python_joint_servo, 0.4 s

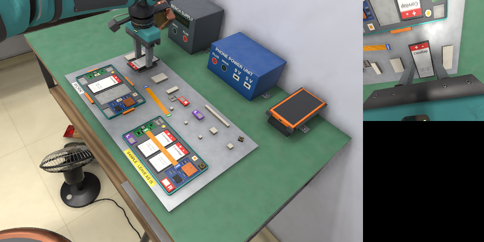R joints -43 15 92 0 73 22, 598 501 43, 0 0 -100, -35 94 0, 46. Camera 409 -185 561, 30 59 -75, 93 -37 8
arm.servo_j([-0.752, 0.253, 1.608, -0.005, 1.276, 0.392])
arm.gripper.move(0.046)

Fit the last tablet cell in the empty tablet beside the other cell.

arm.servo_j([-0.753, 0.200, 1.668, 0.000, 1.271, -0.226])
arm.gripper.move(0.043)
